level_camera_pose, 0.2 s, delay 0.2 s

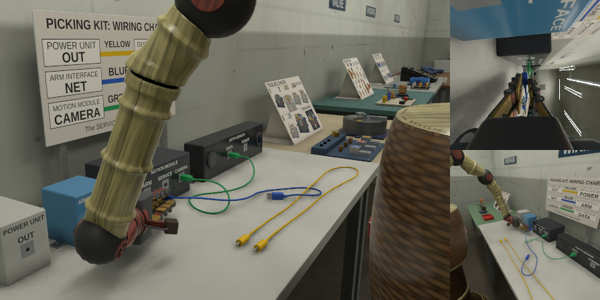R -135 350 902, 23 12 96, 5 -99 11, 13. Base. Camera 405, 0 25 97, 100 -1 0
R466588476523512596505401511013 B500500500

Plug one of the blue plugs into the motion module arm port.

R462589478523509597503400508000
